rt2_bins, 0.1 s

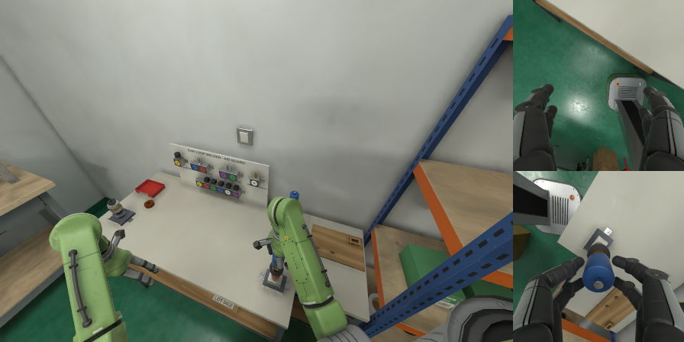R 423 -126 213, 0 0 -100, 98 18 0, 40, tips 18 -28 147, 18 28 146, -18 28 147, -18 -28 146. L 394 354 251, 0 0 -100, 0 -100 0, 126, tips 18 74 147, 18 -74 147, -18 -74 147, -18 74 147. Base. Camera 118 -10 860, 78 -9 -62, -12 -99 0

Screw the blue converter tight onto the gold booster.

0 128 129 128 128 128 170 174 128 128 128 128 128 128 128 128 128 128 128 128 128 128 128 128 128 128 0 128 128 128 128 128 128 128 128 128 128 128 128 128 128 128
